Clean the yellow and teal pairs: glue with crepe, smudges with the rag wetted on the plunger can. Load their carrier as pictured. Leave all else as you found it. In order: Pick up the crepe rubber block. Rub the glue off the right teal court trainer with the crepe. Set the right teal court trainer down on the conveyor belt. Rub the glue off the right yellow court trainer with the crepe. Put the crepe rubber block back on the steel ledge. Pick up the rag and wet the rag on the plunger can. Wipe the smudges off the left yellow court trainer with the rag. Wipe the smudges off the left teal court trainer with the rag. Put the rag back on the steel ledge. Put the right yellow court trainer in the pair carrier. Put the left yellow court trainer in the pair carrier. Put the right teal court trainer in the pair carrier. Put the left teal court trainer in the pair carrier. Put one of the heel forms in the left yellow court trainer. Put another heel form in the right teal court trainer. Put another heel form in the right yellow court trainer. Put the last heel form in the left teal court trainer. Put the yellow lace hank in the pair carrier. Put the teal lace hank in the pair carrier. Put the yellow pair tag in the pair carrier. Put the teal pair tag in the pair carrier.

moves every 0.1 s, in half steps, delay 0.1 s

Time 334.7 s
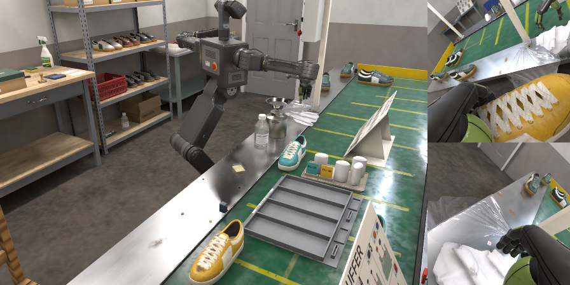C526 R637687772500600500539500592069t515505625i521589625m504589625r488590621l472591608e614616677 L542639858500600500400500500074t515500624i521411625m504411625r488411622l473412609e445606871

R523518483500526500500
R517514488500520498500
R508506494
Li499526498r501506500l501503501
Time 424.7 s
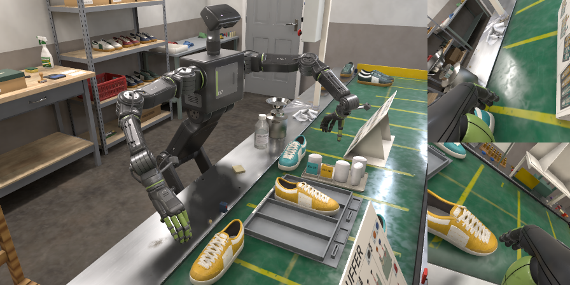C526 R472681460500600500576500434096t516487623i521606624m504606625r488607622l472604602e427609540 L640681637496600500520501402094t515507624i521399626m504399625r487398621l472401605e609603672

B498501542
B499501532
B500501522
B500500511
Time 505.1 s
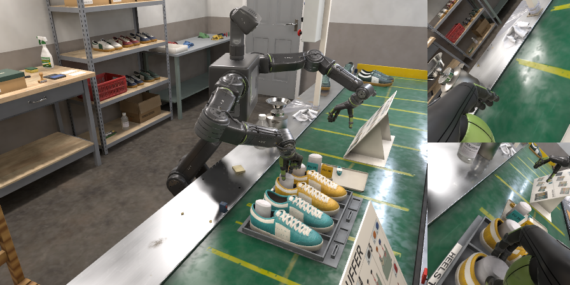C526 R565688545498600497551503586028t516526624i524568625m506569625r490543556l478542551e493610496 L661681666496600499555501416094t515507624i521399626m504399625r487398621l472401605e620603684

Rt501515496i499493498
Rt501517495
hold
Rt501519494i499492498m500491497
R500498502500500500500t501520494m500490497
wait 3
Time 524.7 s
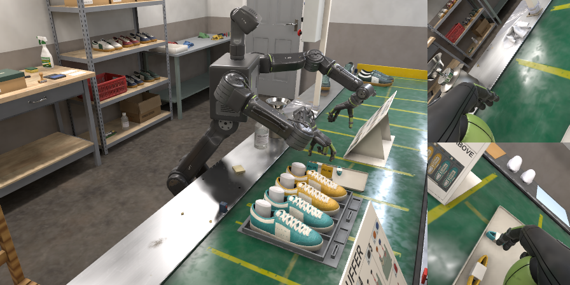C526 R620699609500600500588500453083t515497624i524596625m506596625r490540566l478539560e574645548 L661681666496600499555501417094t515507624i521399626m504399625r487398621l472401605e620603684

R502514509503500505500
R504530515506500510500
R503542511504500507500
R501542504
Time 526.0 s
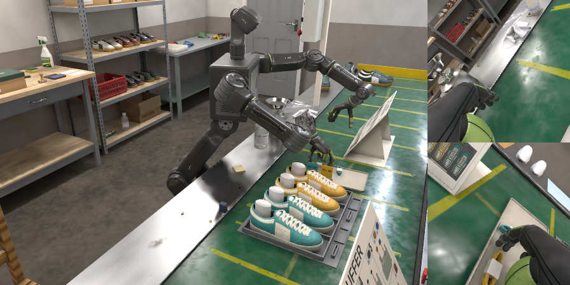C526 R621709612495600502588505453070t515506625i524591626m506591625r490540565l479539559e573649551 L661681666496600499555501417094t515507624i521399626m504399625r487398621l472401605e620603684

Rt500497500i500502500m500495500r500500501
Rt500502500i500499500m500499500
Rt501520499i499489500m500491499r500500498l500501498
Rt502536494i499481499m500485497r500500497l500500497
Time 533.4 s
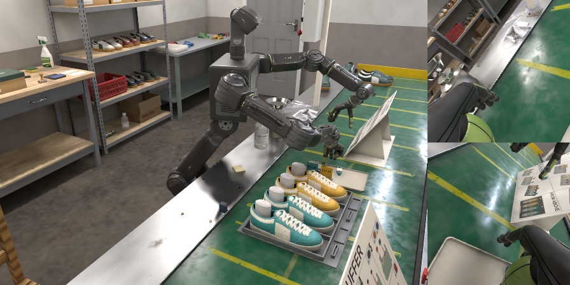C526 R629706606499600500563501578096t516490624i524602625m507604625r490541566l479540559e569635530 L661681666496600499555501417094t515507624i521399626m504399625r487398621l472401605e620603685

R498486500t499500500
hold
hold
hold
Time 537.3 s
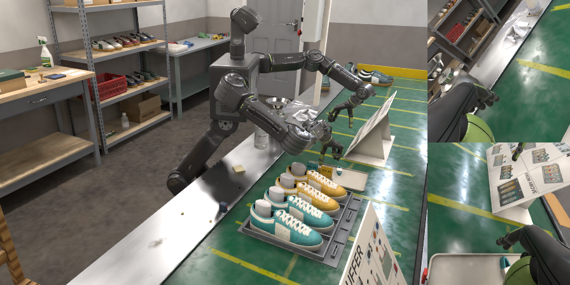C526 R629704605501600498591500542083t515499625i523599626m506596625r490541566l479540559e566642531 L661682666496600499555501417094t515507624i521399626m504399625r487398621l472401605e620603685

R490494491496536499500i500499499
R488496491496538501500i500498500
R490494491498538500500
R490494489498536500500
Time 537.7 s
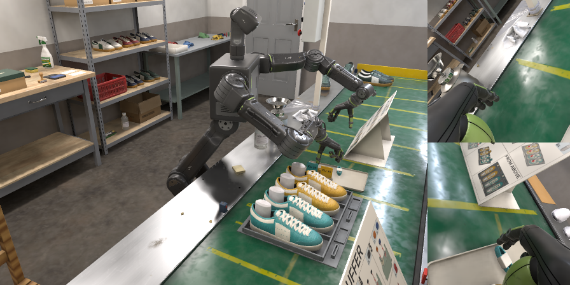C526 R627703603501600496599500515086t515497625i523598626m506597625r490540566l479540559e565646533 L661681666496600499555501417094t515507624i521399626m504399625r487398621l472401605e620603685

R490496489496536501500
R490494489496538501500
R490494489498538501500
R490494489498538501500e509508523
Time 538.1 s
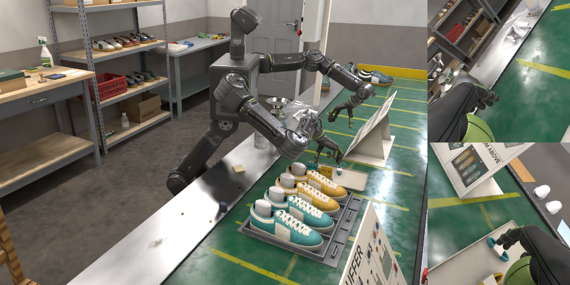C526 R625702601499600494599500487085t515497625i523597626m506597625r490540566l479540559e566650538 L661681666496600499555501417094t515507624i521399626m504399625r487398621l472401605e620603684

R490496489496538501500e510506525
R490496489496536501500
R490494489498536501500
R490494489498536501500
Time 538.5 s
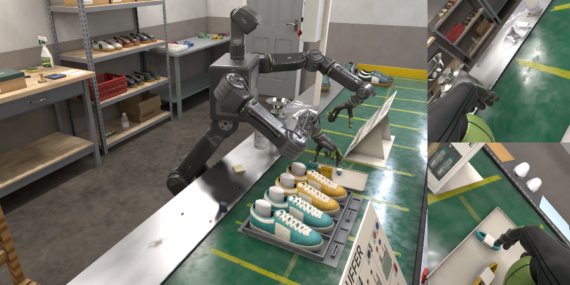C526 R623701598497600493592500460085t515497625i523597626m506597625r490540566l479540559e567652543 L661681666496600499555501417094t515507624i521399626m504399625r487398621l472401605e620603684

R490494489498536501500
R492496492498530501500
R493496494498520501500
R495496497500510502500
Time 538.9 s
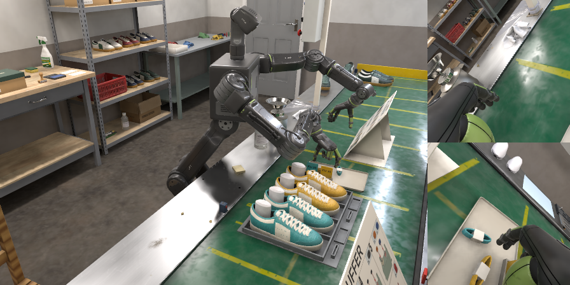C526 R622700596494600492579500439085t515497625i523597626m506597625r490540566l479540559e568654548 L661681666496600499555501417094t515507624i521399626m504399625r487398621l472401605e620603684

R497498497
hold
hold
R498514501495500495500t500499500i500501500m500499500
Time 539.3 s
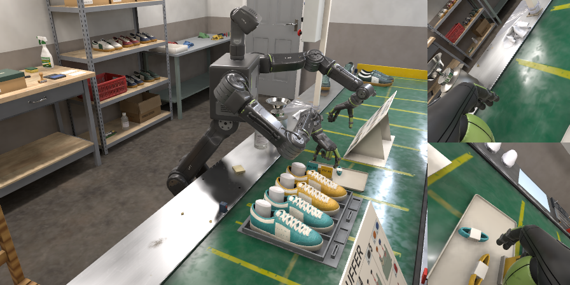C526 R621700596493599492578500437085t515497625i523597626m506597625r490540566l479540559e568654548 L661681666496600499555501417094t515507624i521399626m504399625r487398621l472401605e620603684

R497528503492500492500t500504500i500499500m500497500r500501499
R497536503496500493500t500499500i500501500m500499500r500501500e498508508
R498534501499500496500t500505500i500498500m500497500r500500499
R499532498t500498500i501500500m500501500r500500501
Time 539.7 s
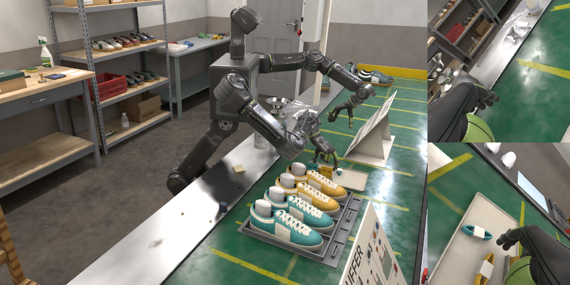C526 R621706597498599489578495437084t515498625i523598626m506596625r490540566l479540559e567656550 L661681666496600499555501417094t515507624i521399626m504399625r487398621l472401605e620603684

R498528500i500499500
R498516500m500502500
hold
Rt500500499
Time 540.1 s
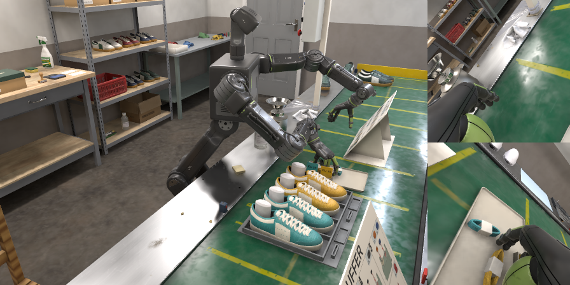C526 R622711597498599489578494437085t515497625i523596626m506596625r491540566l479540559e566658550 L661681666496600499555501417094t515507624i521399626m504399625r487398621l472401605e620603684

hold
Rt500504499i500496499m500494500
Rt500513500i500490500m500488500
Rt500508501i500489500
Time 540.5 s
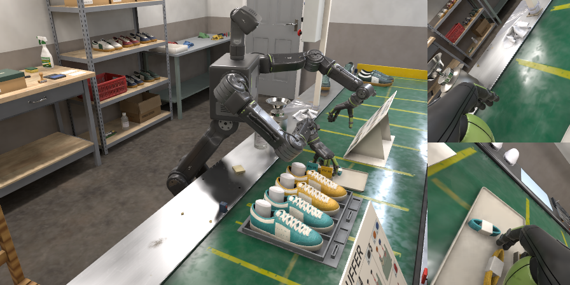C526 R622711597498599489578495437079t515499624i523593625m506593625r491540566l479540559e566658550 L661681666496600499555501417094t515507624i521399626m504399625r487398621l472401605e620603684

Rt500507500i500495500m500495500
R499500498t500503500i500501500m500499500
Rt501520499i500494500m500492499r500500498l500500499
Rt502537495i499485499m499484497r500500497l500500497
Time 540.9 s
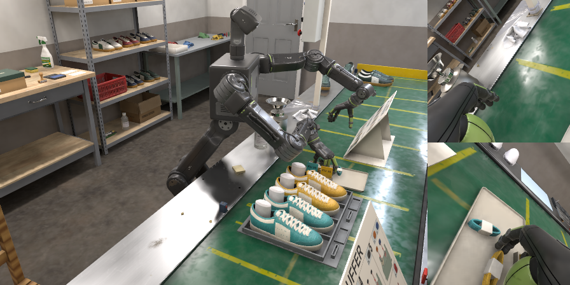C526 R622711597498599489578495437070t515503624i523588626m506587625r491540566l479540559e566658550 L661681666496600499555501417094t515507624i521399626m504399625r487398621l472401605e620603684

Rt504546491i499479498m499479495
Rt503540493i499481499m499480496r500500497l500500498
Rt503537494r499500497l501500498
Rt503533495i499484499m500483497l501501498
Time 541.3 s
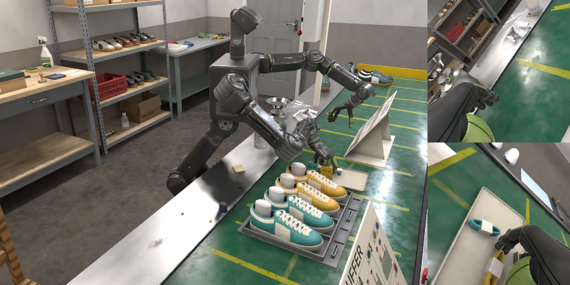C526 R621711597498599489578495437066t514506624i523587625m506587625r491540563l479540556e566658550 L661681666496600499555501417094t515507624i521399626m504399625r487398621l472401605e620603684

Rt502528497i499487499m500486498r500500497l500501498
Rt502524498i499489499m500488498l500500498
Rt501520499i499490500m500490499r500501497l500500498
R497490497498498500500t501519499i500491500r500501497l500501498
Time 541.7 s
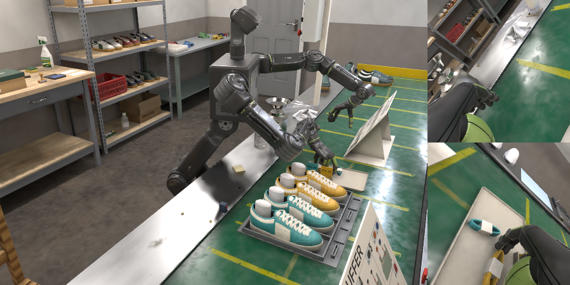C526 R622711597498599489578495437067t515505624i523587625m506587625r490540559l479540553e566658550 L661681666496600499555501416094t515507624i521399626m504399625r487398621l472401605e620603684

R495464497498496500500l500501498
R489438493500488498500t502523499i499489500m500488499r500501498
R479426485500476498500t502526498i499488500m500487498l500501499
R471426475500468500500t502527498i499487500m499486498r499501499e495462435
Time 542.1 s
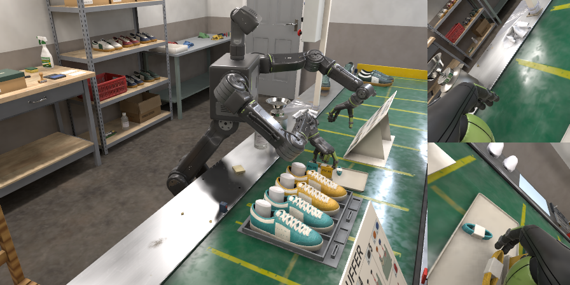C526 R620701595500599488583494445067t515505624i523587625m507587625r490542556l478541551e566654544 L661681666496600499555501417094t515507624i521399626m504399625r487398621l472401605e620603684

R468428472500464500500t502529496i499486499m499485497r499502499e490456430
R467430474500462500500t502530496e485456433
R467432474500462500500t502531496i499485499e481458436
R469432474500462500500t501530496i499486499e476456437
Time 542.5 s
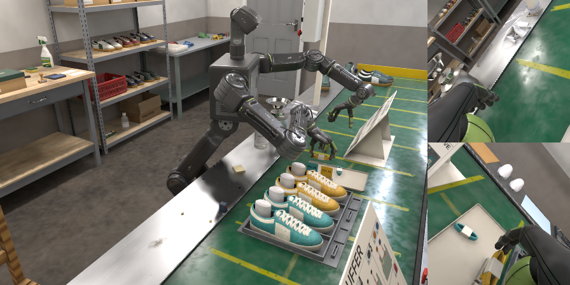C526 R613686589503599488595494470066t515505624i523587625m506586625r490543556l478542551e563645529 L661681666496600499555501417094t515507624i521399626m504399625r487398621l472401605e620603684

R472436473500462500500t501528497i499487499m500486498e471454440
R476442470500464500500t501527498m500487498
R482450465500464502500t501525498i500488500
R489456462500462502500m500488498
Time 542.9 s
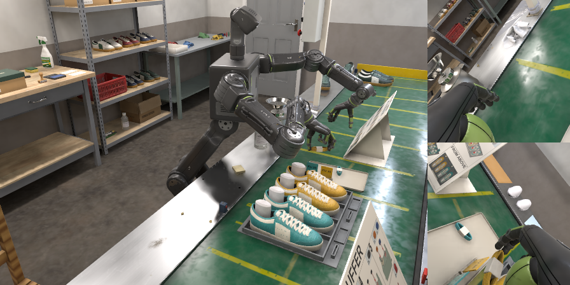C526 R609674583505599489600495497066t515505624i523587625m506586625r490543556l478542551e556635516 L661681666496600499555501417094t515507624i521399626m504399625r487398621l472401605e620603684

R494464457500462500500t501525498i499489500
R499474454500464500500t501526498i499488500m500487498
R505480452502464500500t501527497i499487499
R512488449502464499500t501528497m500486498
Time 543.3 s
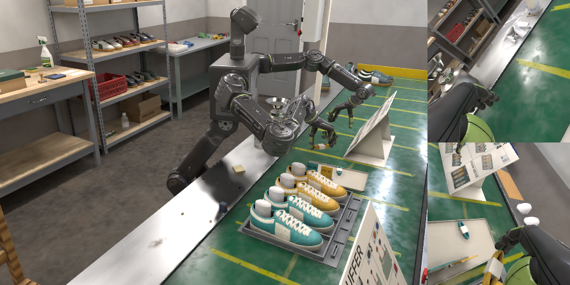C526 R609668573507599491597496525066t515505624i524587626m507586625r490543556l478542551e543627505 L661681666496600499555501417094t515507624i521399626m504399625r487398621l472401605e620603684

R519496445500464498500t501529497
R524504442500464498500t501528497
R529512439500462498500m499487498
R534518434500462498500t502526498i499488500
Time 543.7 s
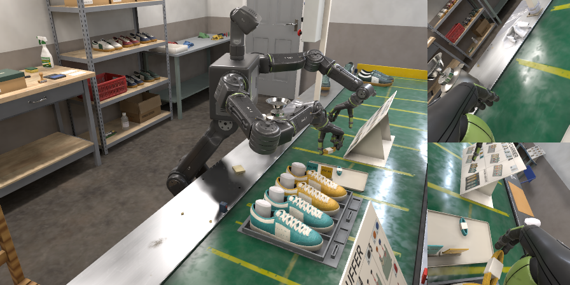C526 R614669561509599494586495550066t514505624i524587625m507586625r490543556l478542551e533623500 L661681666496600499555501417094t515507624i521399626m504399625r487398621l472401605e620603684

R541522432498464500500
R544526430499464498500
R543530432500464498500t501527497
R541538434499464498500t501528497i499487499m500486498
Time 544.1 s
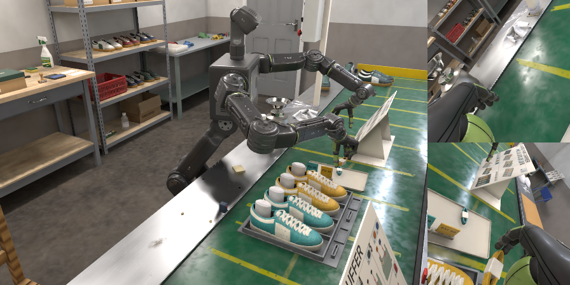C526 R624676546510599497570495572066t515505624i523587626m506586625r490543556l478542551e534623500 L661681666496600499555501416094t515507624i521399626m504399625r487398621l472401605e620603684

R538554437499464498500
R532572444499470498500e547532526
R521588466498480500500
R510590484
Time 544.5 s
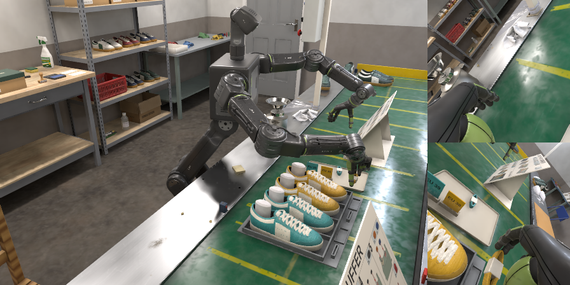C526 R631691535511599499553495585066t515505624i523587625m506586625r490543556l478542551e542630505 L661681666496600499555501416094t515507624i521399626m504399625r487398621l472401605e620603685

R501578496t502527498i499488500m500487498
R498552500
R498524501
Rt501528497i499487499m499486498
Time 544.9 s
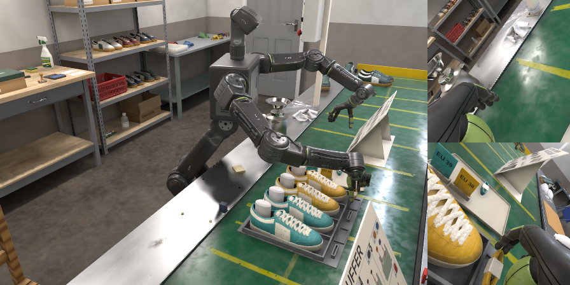C526 R631703534511599499552495585066t515505624i523587626m507586625r490543556l478542551e543636508 L661681666496600499555501417094t515507624i521399626m504399625r487398621l472401605e620603685

Rt502530496i499485499m499485497
Rt502531496
hold
Rt501530496i499486499
R499496504500498500500
hold
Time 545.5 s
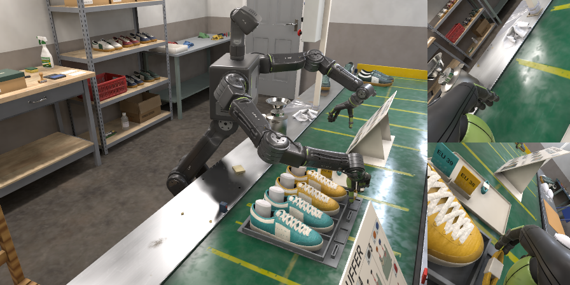C526 R631703534511599499551495586066t515505624i523587625m506586625r490543556l478542551e543636508 L661681666496600499555501417094t515507624i521399626m504399625r487398621l472401605e620603685

Rt501528497i500487500m500486498
Rt501527497m500487498
Rt501526497i500488499
Ri499488499
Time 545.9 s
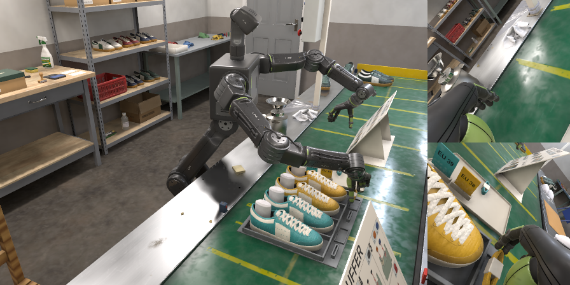C526 R631703534511599499551495586066t515505624i524587626m506586625r490543556l478542551e544636508 L661681666496600499555501417094t515507624i521399626m504399625r487398621l472401605e620603685

R502506499500498502500
R506516493499496504500
R507520496499496504500t501524498i499489500m500488498
R502520499t501523498m500489498
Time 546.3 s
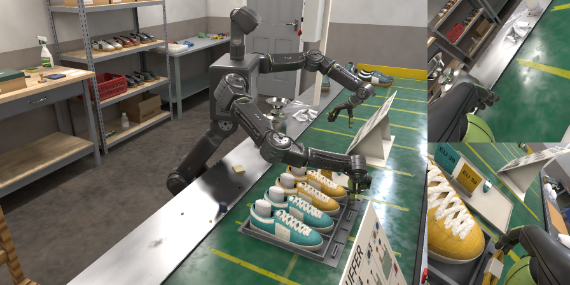C526 R632706533509600499549497587066t515505624i523587625m506586625r490543556l478542551e547638511 L661681666496600499555501417094t515507624i521399626m504399625r487398621l472401605e620603685

R500512500500500502500i499490500
hold
hold
Rt501524498i500488500m500487498
hold
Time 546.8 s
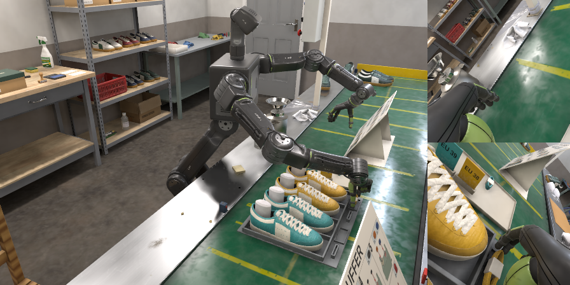C526 R632708533508600499549497587066t515505624i523587625m507587625r490543556l478542551e548639512 L661681666496600499555501417094t515507624i521399626m504399625r487398621l472401605e620603685

R498500501
R498504501
R498508501
R500508502
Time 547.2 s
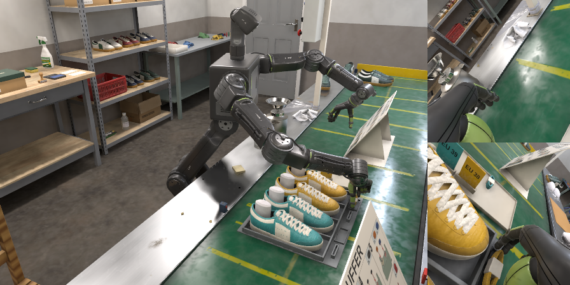C526 R632709533508600499549497587066t515505624i524587626m507587625r490543556l478542551e548639512 L661681666496600499555501417094t515507624i521399626m504399625r487398621l472401605e620603685

R500504502
hold
Rt502525498i499488499
hold
Rt501522499i499490500m499489499
Rt500509500i500496500m500495499
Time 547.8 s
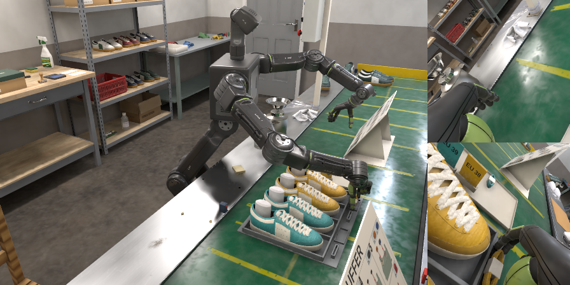C526 R632710533508600499549497587068t515504624i524587625m507587625r490543556l478542551e548640513 L661681666496600499555501417094t515507624i521399626m504399625r487398621l472401605e620603685

Rt500499500i500501500m500501500
Rt500497500i500503500m500503500
Rt500496500i500505500m500505500
Rt500491500i500510500m500510500r500498504l500498503
Rt500493500i500507500m500508500l500499503
Rt500497500r500498507l500499503
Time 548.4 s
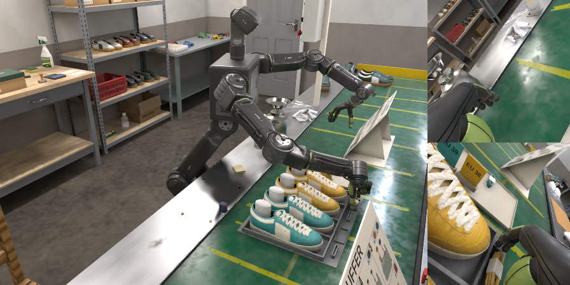C526 R632710533508600499549497587084t514497624i524596625m507595625r490542558l478541552e548640513 L661681666496600499555501417094t515507624i521399626m504399625r487398621l472401605e620603685

Rr500500504l501498504
R498496500r500500504
Rl501499503
Rr500500502
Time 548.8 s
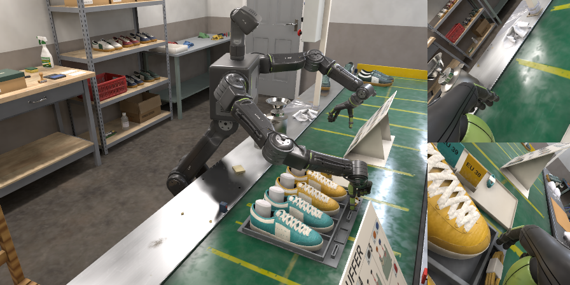C526 R632710533508600499549497587087t514496624i524597625m507598625r490541563l478539557e548640513 L661681666496600499555501416094t515507624i521399626m504399625r487398621l472401605e620603685

R498494501r500500502l500500502
R497474503
R499448504r500499501
R517438523500498500500e517472498
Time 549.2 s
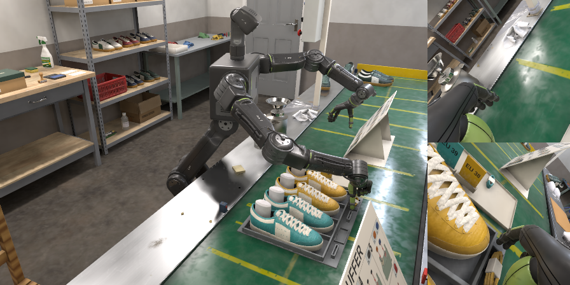C526 R632707533508600499549497587087t514496624i524597625m507598625r490541566l478539559e547637511 L661681666496600499555501417094t515507624i521399626m504399625r487398621l472401605e620603685

R541446545500494502500e549474520
R560468568501490502500e573486546
R566490578501490504500
R557500588499490504500
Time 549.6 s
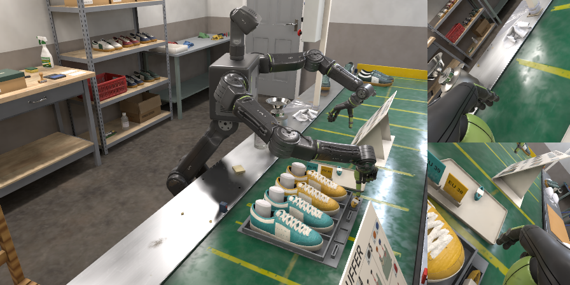C526 R642698543506600500545497589087t514496624i524597625m507598625r490540566l478539559e560634519 L661681666496600499555501417094t515507624i521399626m504399625r487398621l472401605e620603684

R541502596499490504500
R518502603500490502500
R501502605500490502500
R483502603500490502500e519504525
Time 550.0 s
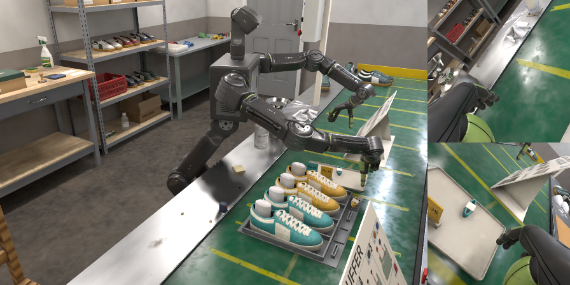C526 R649699564503600500538499592087t514496624i524597625m507598625r490540566l478539559e569635530 L661681666496600499555501417094t515507624i521399626m504399625r487398621l472401605e620603685

R473502603501492502500e512502517
R467500601501492502500
R466500599501492502500
R470502581500494502500
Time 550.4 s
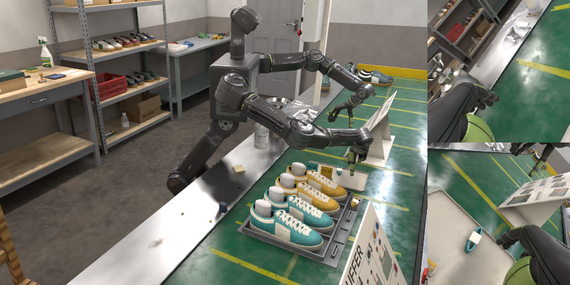C526 R644700586502600500532500595087t514496624i524597625m507598625r490540566l478539559e571636533 L661681666496600499555501417094t515507624i521399626m504399625r487398621l472401605e620603685

R479500563500496502500
R485500536
R493498513
hold
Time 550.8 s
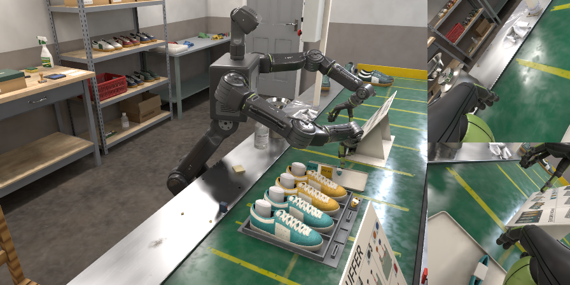C526 R640700598500600499530501595087t514496624i524597625m507598625r490540566l478539559e572637536 L661681666496600499555501417094t515507624i521399626m504399625r487398621l472401605e620603685

hold
hold
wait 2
R496498499
hold
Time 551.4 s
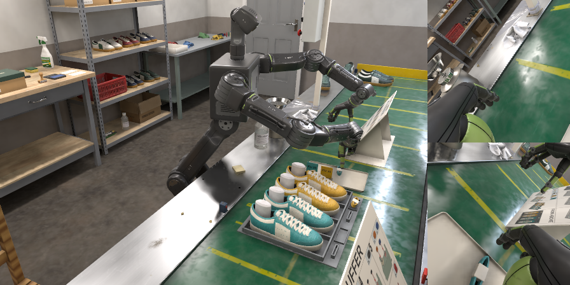C526 R640700597500600500530500595087t514496624i524597625m507598625r490540566l478539559e572637536 L661681666496600499555501416094t515507624i521399626m504399625r487398621l472401605e620603685

hold
R494522499500496500500t501500500i500501500
R490544500502494500500
R492552500
R496544501500500500500e502518519
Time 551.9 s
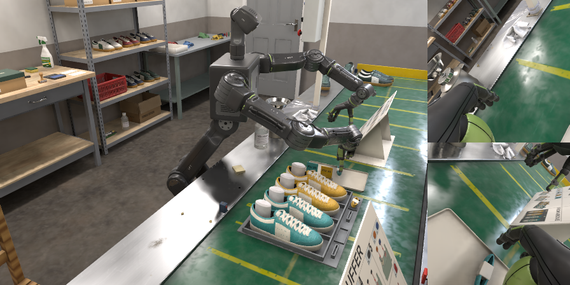C526 R639707597500600500527500596087t515496624i524598625m507598625r490540566l478539559e571641538 L661681666496600499555501417094t515507624i521399626m504399625r487398621l472401605e620603685

R498526501
hold
hold
hold
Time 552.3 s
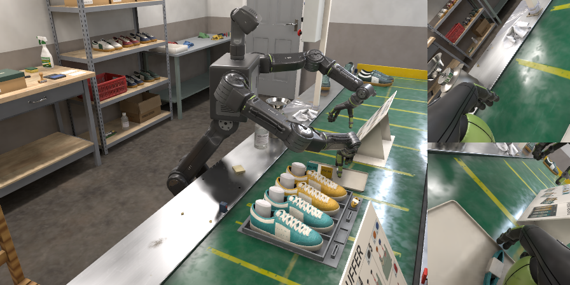C526 R639712597500600500527500596087t515496624i524599625m507598625r490540566l478539559e572642539 L661681666496600499555501417094t515507624i521399626m504399625r487398621l472401605e620603685

Rt500513500m500488500
hold
Rt500508500i500499500m500493500
Rt500501501i500495501m499500500r500500499
Rr500500498l501501499
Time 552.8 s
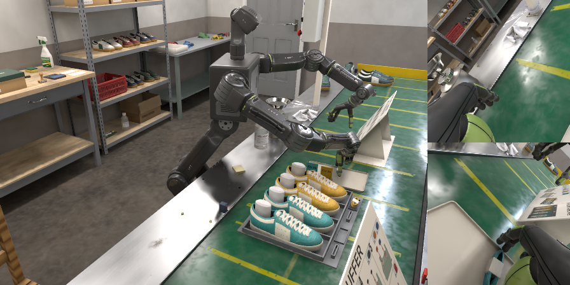C526 R639712598500600500527500596074t515505624i524598625m507592625r490540566l478539559e572642539 L661681666496600499555501417094t515507624i521399626m504399625r487398621l472401605e620603685

Rt500506500i500492500m500495500
Ri500494500m500494500r500501498l501500498
Rl500500499
R497500497t499505500
